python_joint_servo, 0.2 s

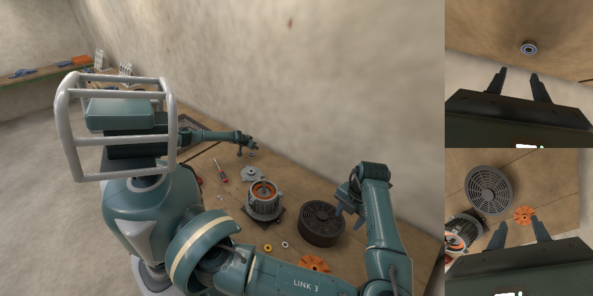R joints 89 63 -81 93 -89 98 -140, 476 -361 253, 0 1 -100, -16 -99 -1, 50. L joints 69 30 -88 53 -131 37 49, 719 279 73, 68 5 -73, -9 100 -2, 50. Torso joints 443. Base. Camera -29 -423 869, 46 64 -61, 76 -64 -10
right.servo_j([1.557, 1.097, -1.418, 1.625, -1.561, 1.704, -2.451])
right.gripper.move(0.050)
left.servo_j([1.204, 0.526, -1.532, 0.926, -2.294, 0.653, 0.850])
left.gripper.move(0.050)
torso.move(0.443)
base.move(0.000, 0.000, 0.000)

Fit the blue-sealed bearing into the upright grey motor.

left.servo_j([1.171, 0.545, -1.534, 0.930, -2.318, 0.620, 0.866])
